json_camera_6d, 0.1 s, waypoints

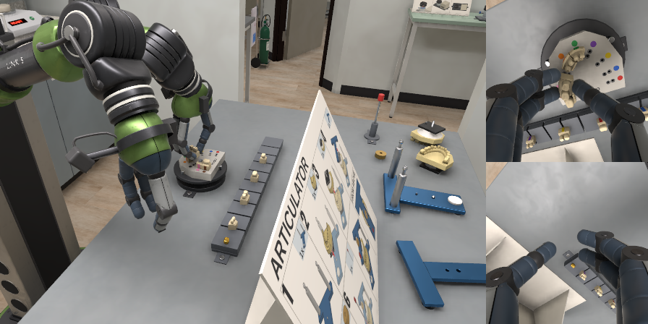R -126 71 503, -3 84 55, -62 -44 64, 23, tips 0 -21 146, 12 20 147, -12 20 146. L -107 -28 790, -4 84 54, 68 -37 63, 11, tips 0 13 146, 12 -15 146, -12 -14 147. Base. Camera 500, 2 -84 -54
{"right": {"position": [-0.126, 0.071, 0.503], "rotation": [-0.781, 0.326, -0.533, -0.624, -0.442, 0.644], "gripper": 0.023, "thumb": [0.000, -0.021, 0.146], "index": [0.012, 0.020, 0.147], "middle": [-0.012, 0.020, 0.146]}, "left": {"position": [-0.107, -0.028, 0.790], "rotation": [-0.733, -0.392, 0.556, 0.679, -0.374, 0.632], "gripper": 0.011, "thumb": [0.000, 0.013, 0.146], "index": [0.012, -0.015, 0.146], "middle": [-0.012, -0.014, 0.147]}, "base": [0.000, 0.000, 0.000]}

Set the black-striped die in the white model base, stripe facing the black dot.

{"right": {"position": [-0.126, 0.072, 0.503], "rotation": [-0.789, 0.323, -0.523, -0.614, -0.448, 0.649], "gripper": 0.024, "thumb": [0.000, -0.021, 0.146], "index": [0.012, 0.020, 0.147], "middle": [-0.012, 0.020, 0.146]}, "left": {"position": [-0.106, -0.022, 0.794], "rotation": [-0.726, -0.395, 0.563, 0.687, -0.365, 0.629], "gripper": 0.000, "thumb": [0.000, 0.007, 0.144], "index": [0.012, -0.011, 0.145], "middle": [-0.012, -0.009, 0.145]}, "base": [0.000, 0.000, 0.000]}
